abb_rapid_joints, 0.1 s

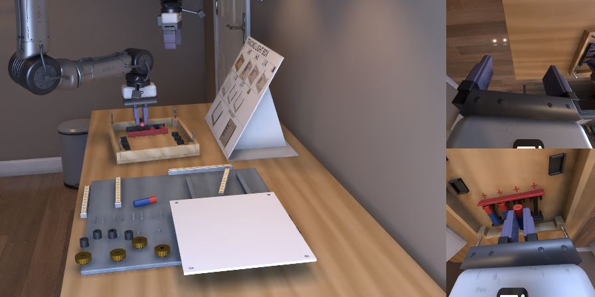R joints -12 -3 -53 97 -12 -91 122, 176 69 54, 0 0 -100, -94 -34 0, 13. L joints 71 91 -121 135 51 -57 56, 223 405 230, 0 0 -100, 0 -100 0, 94. Torso joints 640. Base. Camera 595 -1625 521, -10 95 -31, 100 9 -3
T_ROB_R: MoveAbsJ [-12.3,-2.9,-52.9,96.6,-11.7,-91.4,122.0], vmax, fine, tool0;
T_ROB_R: g_MoveTo 12.8;
T_ROB_L: MoveAbsJ [71.3,90.7,-120.7,134.8,50.6,-57.4,56.3], vmax, fine, tool0;
T_ROB_L: g_MoveTo 94.0;
Set_torso [640.3];
Set_base [0.0,0.0,0.0];

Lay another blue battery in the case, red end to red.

T_ROB_R: MoveAbsJ [-12.3,-2.9,-52.9,96.1,-11.7,-91.0,122.1], vmax, fine, tool0;
T_ROB_R: g_MoveTo 0.0;
